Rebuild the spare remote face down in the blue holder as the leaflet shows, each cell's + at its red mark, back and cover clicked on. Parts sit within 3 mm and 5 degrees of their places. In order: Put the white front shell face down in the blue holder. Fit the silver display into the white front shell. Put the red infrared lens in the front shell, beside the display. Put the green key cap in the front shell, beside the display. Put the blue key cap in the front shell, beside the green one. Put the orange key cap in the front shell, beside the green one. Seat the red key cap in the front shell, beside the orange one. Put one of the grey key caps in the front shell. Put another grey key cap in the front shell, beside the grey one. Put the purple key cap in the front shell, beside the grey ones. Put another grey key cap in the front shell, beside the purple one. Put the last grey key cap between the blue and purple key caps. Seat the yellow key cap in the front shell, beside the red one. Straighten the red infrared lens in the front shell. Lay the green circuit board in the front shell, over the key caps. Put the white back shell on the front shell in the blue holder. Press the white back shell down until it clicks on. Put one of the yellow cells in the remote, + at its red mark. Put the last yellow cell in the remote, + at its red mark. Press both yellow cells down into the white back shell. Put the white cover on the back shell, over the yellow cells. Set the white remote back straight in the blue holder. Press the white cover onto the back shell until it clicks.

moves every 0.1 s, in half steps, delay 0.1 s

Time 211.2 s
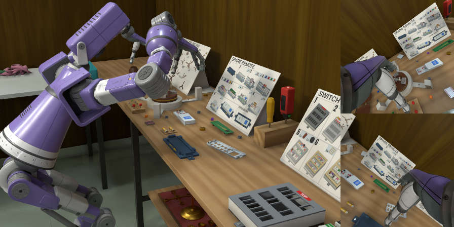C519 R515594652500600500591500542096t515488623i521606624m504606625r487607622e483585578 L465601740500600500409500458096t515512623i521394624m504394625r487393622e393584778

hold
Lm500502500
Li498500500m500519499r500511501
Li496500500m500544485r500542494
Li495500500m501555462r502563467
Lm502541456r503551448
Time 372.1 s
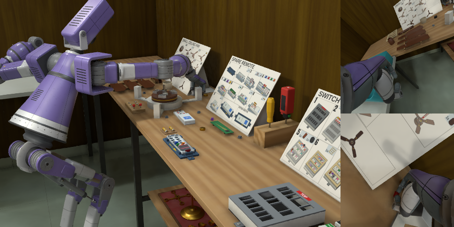C519 R537671803503598479582510557001t518534606i518557607m507544567r490541559e490611729 L331640844501600500428500431007t517469606i518437608m506457574r490459566e268622778

hold
Rm500501498r500501498
R500500500
R500492500
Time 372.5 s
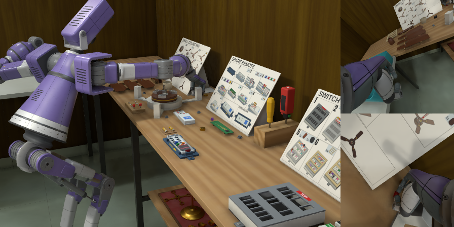C519 R537671803503598479582510557002t518534606i518557607m507545564r490542556e490611729 L331640844501600500428500431007t517469606i518437608m506457574r490459566e268622778

R501484499e501484501
R506472498
R510462496
R517456493
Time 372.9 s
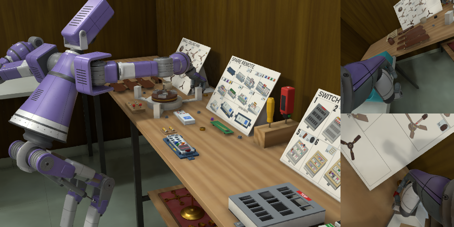C519 R538666803503598479582510557002t518534606i518557608m507545563r490542556e490608729 L331640844500600500428500431007t517469606i518437608m506457574r490459566e268622778

R526454487
R534454484
R539456481
R544456480
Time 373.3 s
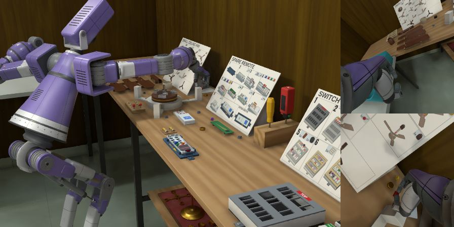C519 R544656800503598479582510557002t520534606i518557608m507545563r490542556e491604728 L331640844501600500428500431007t517469606i518437608m506457574r490459566e268622778

R541458477
R534456475
R529456472499498499500
R519458462499496499500
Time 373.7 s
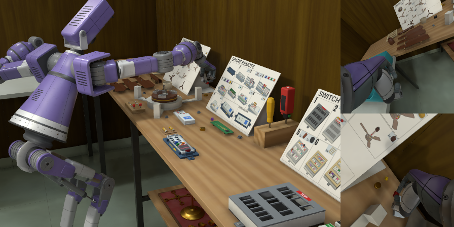C519 R552647795503598479581510557002t519534606i518557608m507545563r490542556e491601728 L331640844501600500428500431007t517469606i518437608m506457574r490459566e268622778

R503468449497492497500
R486478435497488497500e521482409
R472488420495482497500
R462498411493478495500
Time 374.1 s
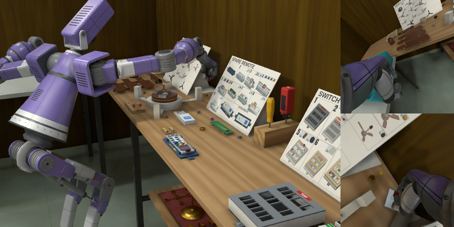C519 R550642782508597477576509564002t519534606i518557608m507545563r490542556e494598711 L331639844501600500428500431007t517469606i518437608m506457574r490459566e268622778

R452504404492474494500
R447506400493472495500
R446508396493472495500
R446510396492472494500
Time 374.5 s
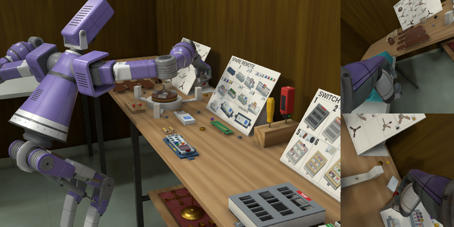C519 R540643762518595475563509577002t519534606i518557608m507545563r490542556e493601684 L331640844501600500428500431007t517469606i518437608m506457574r490459566e268622777

R447510398492472494500
R452508409493474495500
R458508419495478497500
R467506438495482497500
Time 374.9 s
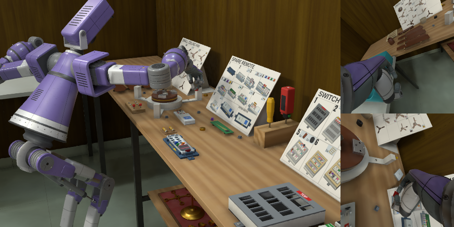C519 R531644743527593475549509587002t519534606i518557608m507545563r490542556e485604663 L331640844501600500428500431007t517469606i518437608m506457574r490459566e268622777

R477506456496488498500
R487502477499494499500
hold
hold
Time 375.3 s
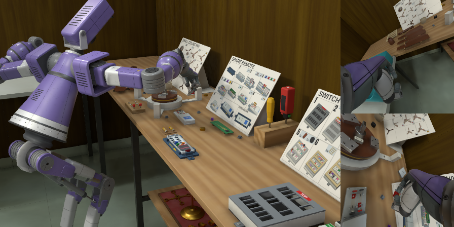C519 R527645736530592475544510589002t519534606i518557608m507545563r490542556e480606656 L331640844501600500428500431007t517469606i518437608m506457574r490459566e268622778

R500500500500500503500
hold
R500500500
hold
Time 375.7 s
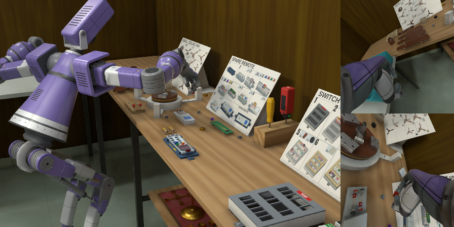C519 R527645736529592475544510589002t519534606i518557608m507545563r490542556e481606656 L331640844500600500428500431007t517469606i518437608m506457574r490459566e268622778

B500500497
B502501490
B504502478
B506503465
B507504454
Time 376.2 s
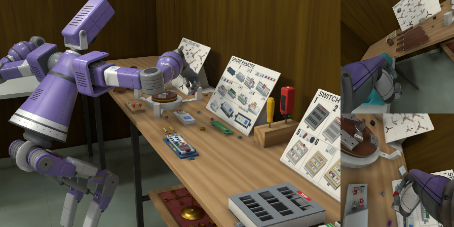C519 R528645731528592474548510587002t519534606i518557608m507545563r490542556e477606651 L337640846501600500425500434007t517469606i518437608m506457574r490459566e272622785

B509504445
B510505436
B511505429
B513506422
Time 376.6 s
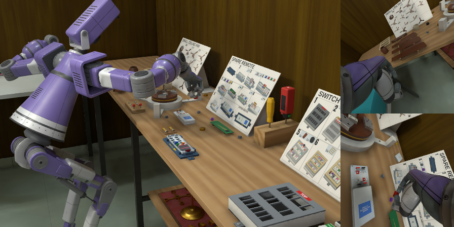C519 R530645708524592469561510578002t519534606i518557608m507545563r490542556e465606637 L360640853500600500415500447007t517469606i518437608m506457574r490459566e287622804

B514506419
B513506419
B513506418
R500500500 B513506421
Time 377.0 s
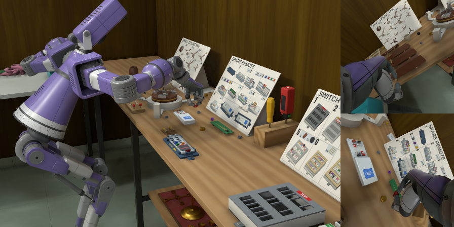C519 R525645676516592465578510562002t519534606i518557608m507545563r490542556e446606622 L394640857500600500405500469007t517469606i518437608m506457574r490459566e312622826

B513506425
B512506429
B510505438
B508504446
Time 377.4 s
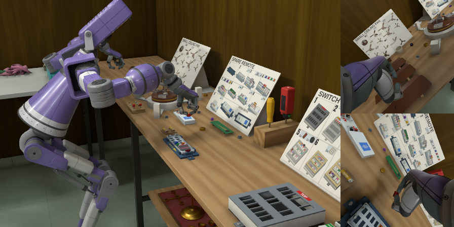C519 R515645649508592462589510544002t519534606i518557608m507545563r490542556e427606613 L424640853500600500401500489007t517469606i518437608m506457574r490459566e337622840

B506503458
B505502469
B503502481
hold
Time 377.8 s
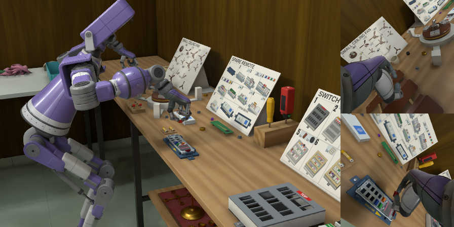C519 R507645635504592462594510534002t519534606i518557608m507545563r490542556e417606610 L440640848500600500400500501007t517469606i518437608m506457574r490459566e350622845

hold
hold
hold
hold
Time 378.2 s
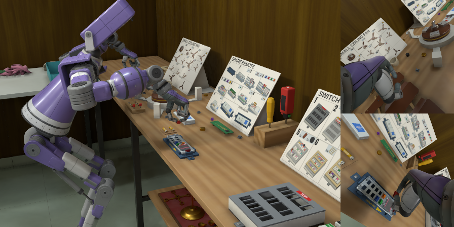C519 R506645634503592462594510533002t519534606i518557608m507545563r490542556e417606610 L441639848500600500400500501007t517469606i518437608m506457574r490459566e350622845

hold
R500502500
R501518501t499507496m500500499r500501500
R504538504
R507562505500498500500
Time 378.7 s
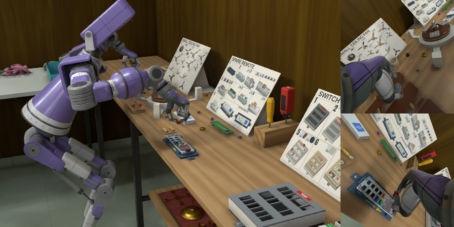C519 R506647634503592462594510533002t518534606i518557608m507545563r490543556e417606610 L441640848500600500400500501007t517469606i518437608m506457574r490459566e350622845

R508576506
R508570506
R505552506
R503528503
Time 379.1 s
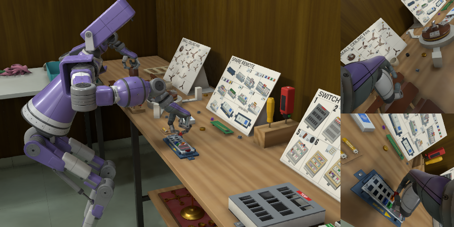C519 R508661636504592462593511534001t518535606i518557608m507545562r490543556e419607610 L441640848500600500400500501007t517469606i518437608m506457574r490459566e350622845

R501510501500498500500
R500500500
hold
R500500500
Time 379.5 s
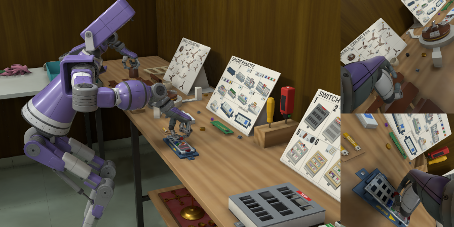C519 R508663636504592462593511535001t518535606i518557608m507545562r490543556e419607610 L441640848500600500400500501007t517469606i518437608m506457574r490459566e350622845

R504502499500498497500
R506506498
R506512498500498500500
R503514500500498500500
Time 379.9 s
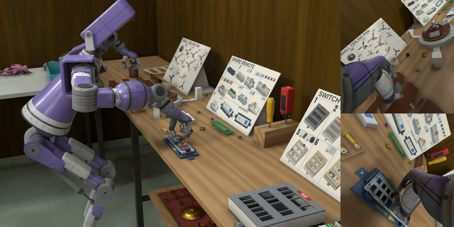C519 R509665636505592462593510536001t518535606i518557608m507545562r490543556e419608610 L441640848500600500400500501007t517469606i518437608m506457574r490459566e350622845

R500512500
R499508499
R496506498
R495506497
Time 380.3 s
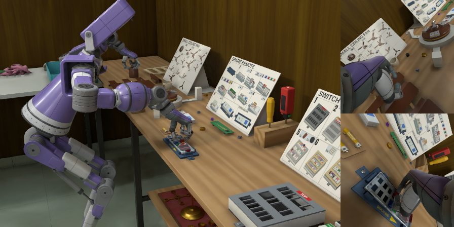C519 R509666636506592462593509536001t518535606i518557608m507545562r490543556e419608610 L441640848500600500400500501007t517469606i518437608m506457574r490459566e350622845

hold
hold
R499506501501500501500
R500506503503500503500
R498506504505500503500
